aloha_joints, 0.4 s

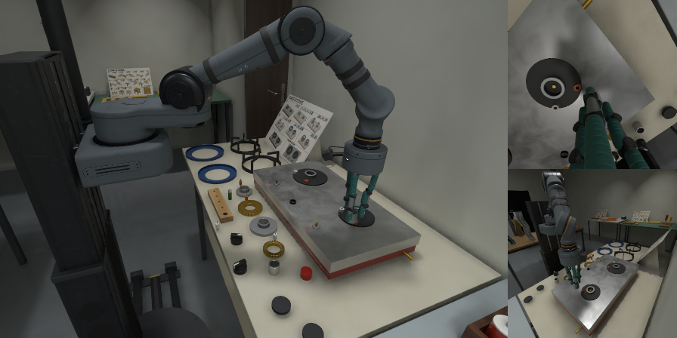R joints 14 12 56 83 -13 48 -38, 602 -237 136, 0 0 -100, -2 -100 0, 29. Torso joints 876. Base. Camera 109 -728 588, 33 83 -45, 93 -37 1
[0.251, 0.216, 0.981, 1.444, -0.226, 0.836, -0.663, 0.22, 0.876, 0.000, 0.000, 0.000]

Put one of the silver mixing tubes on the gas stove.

[0.215, 0.133, 1.088, 1.184, -0.268, 1.009, -0.610, 0.00, 0.877, 0.000, 0.000, 0.000]
